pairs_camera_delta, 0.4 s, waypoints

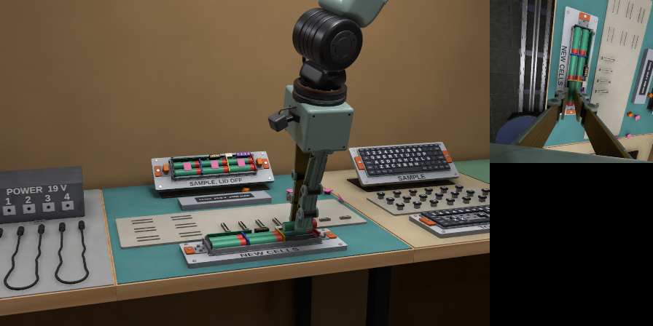R 107 98 1079, -7 88 47, -26 -47 84, 17. Base. Camera 421, 0 -97 -24

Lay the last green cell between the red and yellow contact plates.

position x=+0 y=+11 z=+3 grip=-7 | base forward=+0 left=+0 turn_left=+0.0
